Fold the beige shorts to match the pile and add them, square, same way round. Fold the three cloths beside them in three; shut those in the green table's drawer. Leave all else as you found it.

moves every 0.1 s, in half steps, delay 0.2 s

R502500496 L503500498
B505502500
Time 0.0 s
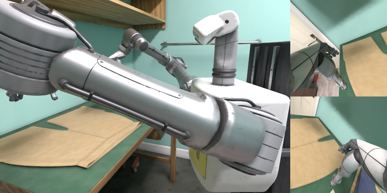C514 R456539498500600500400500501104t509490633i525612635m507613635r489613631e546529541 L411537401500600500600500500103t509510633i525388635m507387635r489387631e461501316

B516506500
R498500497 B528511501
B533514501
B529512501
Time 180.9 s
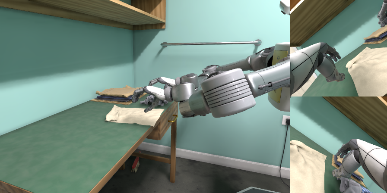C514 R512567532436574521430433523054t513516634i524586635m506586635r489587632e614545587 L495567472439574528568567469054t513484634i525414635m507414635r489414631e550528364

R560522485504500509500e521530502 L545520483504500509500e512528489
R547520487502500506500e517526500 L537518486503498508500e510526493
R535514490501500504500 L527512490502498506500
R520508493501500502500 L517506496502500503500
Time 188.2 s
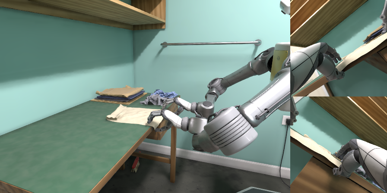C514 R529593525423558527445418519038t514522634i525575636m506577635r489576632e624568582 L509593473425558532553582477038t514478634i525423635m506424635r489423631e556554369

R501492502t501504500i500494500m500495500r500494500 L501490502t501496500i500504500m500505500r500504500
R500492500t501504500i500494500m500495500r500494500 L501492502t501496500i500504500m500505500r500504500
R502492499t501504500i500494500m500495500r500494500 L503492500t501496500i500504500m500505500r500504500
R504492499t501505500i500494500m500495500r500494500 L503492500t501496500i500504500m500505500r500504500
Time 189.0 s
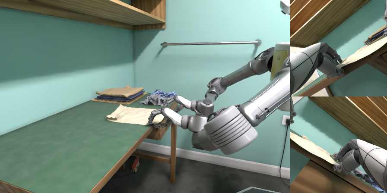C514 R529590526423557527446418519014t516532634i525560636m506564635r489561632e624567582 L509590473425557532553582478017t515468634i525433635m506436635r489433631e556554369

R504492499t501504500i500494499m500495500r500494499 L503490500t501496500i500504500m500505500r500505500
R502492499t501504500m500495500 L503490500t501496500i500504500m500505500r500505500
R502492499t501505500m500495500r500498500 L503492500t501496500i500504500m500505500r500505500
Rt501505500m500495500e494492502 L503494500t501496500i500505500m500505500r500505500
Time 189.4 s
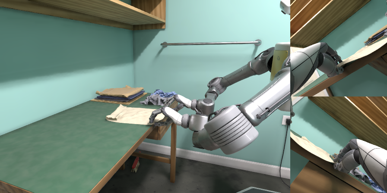C514 R530589525423557528446418519002t516537634i525553635m506558635r489553631e624567583 L509589473425557532553582478007t516463634i525438635m506442635r489439631e556553368

R504496499t501506500m500496500 L503494500t501496500i500505500r500505500
Rt501506500 Lt501495500i500505500r500505500
Rt501507499 Lt501494500i500506499
Rt501510497i498494498m500496498 L503498500t501491498i499506498m500505498
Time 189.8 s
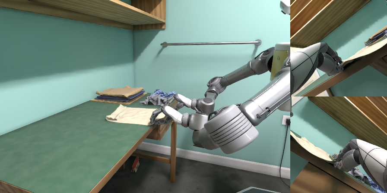C514 R530588525423557527446418519000t517540635i526553635m506552636r489551631e623566583 L509588473425557532553582478001t517461635i525442636m506447636r489445631e556553368

Rt503527488i495485493m499492495 Lt503473489i496516493m499510495
Rt506541478i492477488m499487492 Lt506458478i493524488m499515491
Rt506545474i490475487m498486492 Lt507454474i493527486m498516490
Rt506542475i490477488 Lt506456475
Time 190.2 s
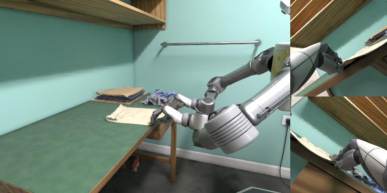C514 R530588525423557527446418519000t517543635i527553635m507552636r489551631e623566583 L509588473425557532553582478000t517460635i525444636m507446637r489449631e556553368

Rt506541475m500487492 Lt506459476
Rt506541475i491475486 Lt506459476
Rt506541475 Lt506459476
Rt506541475 Lt506459476
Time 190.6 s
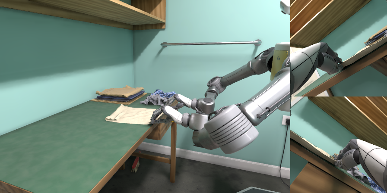C514 R530588525423558527446418519000t518546634i526553635m507550635r489551631e623566583 L509588473425557532553582478000t518456634i526444636m507447636r489449631e556553368

Rt506540476 Lt506459476
R500490500t506540476 L501490502499502498500t506459476
R497474502498498497500t506540476 L498474501498502497500t506459476e490476500
R493452505497498492500t506540476 L495452503495500493500t506459476e486462498
R489430505496500488500t506540476 L489430505495500489500t506459476e483448497
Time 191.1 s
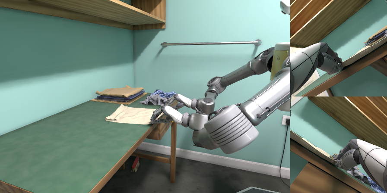C514 R530587525423558527446418519000t518547634i526553635m506550635r489551631e623566583 L509587473425558532553582477000t518456634i526444636m507447636r489449631e556552368

R485418506495500486500t506540476 L484416509494500485500t506459476e482440495
R480412507494500485500t506540476 L479414508493500483500t506459476e480430497
R476414507495500482500t506540476 L476414507491500484500t506459476e482428498
R473416507495500482500t505540476i491474486 L475414506491500484500t506459476e484426502
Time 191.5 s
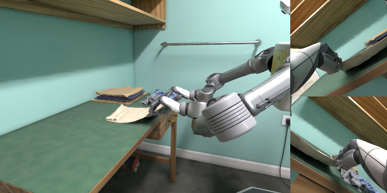C514 R527575526427564525440423521000t518547634i526553636m506550635r489551631e620558586 L507575474430564531559577475000t518455634i526444636m507447636r489449631e552542367

R472416505495500482500t505540476 L473414507493500483500t506459476e487426502
R470414506493500483500t505540476 L470414506493500483500t506459476e490424502
R469418507494500485500t505539476 L467416506494500485500t506459476e490424507
R466418507494500485500t505539476 L466418507492500486500t506459476e491426509
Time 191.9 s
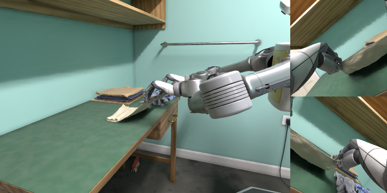C514 R522559527436574522430432524000t518547634i526554636m506550635r489551631e614546587 L501559475438574527568567471000t518455634i526444636m507447636r489449631e549527366

R466418507494500485500t505539476e480460497 L464418508492500486500t506460476e494428512
R464418508495500486500t505539476e473438490 L465418510492500486500t506460476
R464424511496502488500t505539476e472430488 L464422508494500487500t506460476
R460420513498502490500t505539476 L461420510495500489500t506460476
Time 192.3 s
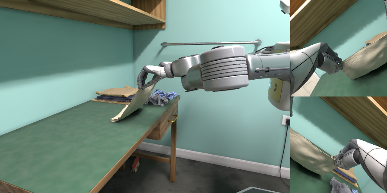C514 R514543528445582519423442527000t518547633i527554636m506550635r489551631e609534586 L494543476447581523575558468000t518455634i526444636m507447636r489449631e548512368

R459422512495500489500t505539476 L459422512496500491500t506460476
R461420510495500489500t505539476 L459420512496500491500t506460476
R465422510495500489500t505539476 L464420508495500489500t506460476e498446528
R470418506498500490500t505539476 L472418505495500489500t506460476e501442529
